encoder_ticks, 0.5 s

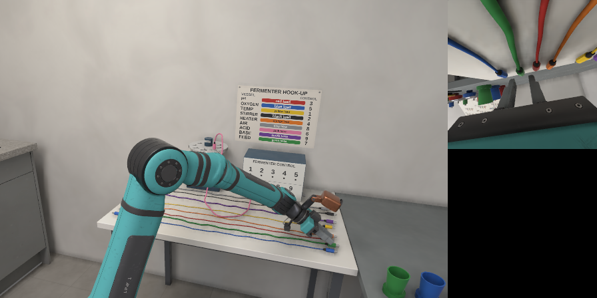R joints 33 15 105 -72 43 101, 666 -562 35, 8 -83 -56, 99 10 0, 27. Camera -336 -468 652, 91 30 -30, 33 -94 4
2421,2221,3246,1231,2540,3193,27

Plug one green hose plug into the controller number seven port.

2421,2230,3257,1210,2533,3221,27
